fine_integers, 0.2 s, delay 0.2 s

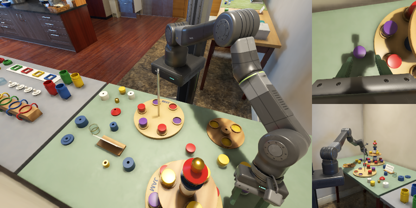R 563 629 90, 39 11 -92, 29 -96 1, 56. Base. Camera 800 498 626, -51 -48 -72, -66 75 -3
56313,62891,8991,-29891,-4473,-6300,5642,0,0,0

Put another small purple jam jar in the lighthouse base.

57258,64527,7423,-29489,-5233,-6515,5642,-1,-1,-1
